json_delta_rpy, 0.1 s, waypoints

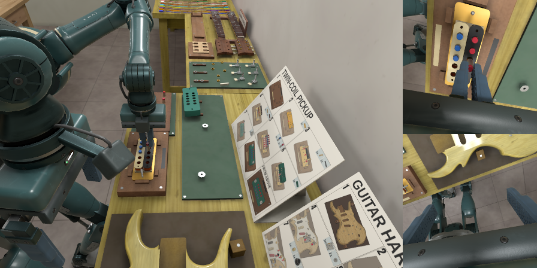R 364 -220 1163, 0 0 -100, 0 -100 0, 110. L 359 128 945, 0 1 -100, 99 13 0, 7. Base. Camera 525 -386 1471, -2 73 -68, 100 7 5

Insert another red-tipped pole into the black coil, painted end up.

{"right": {"position": {"x": 0.0, "y": 1.1, "z": 0.2}}, "left": {"position": {"x": 0.2, "y": -1.6, "z": -4.1}, "rotation": {"roll": -0.2, "pitch": 0.0, "yaw": 0.3}, "grip": 0.00}, "base": {"forward": -0.4, "left": 0.4, "turn_left": 0.0}}
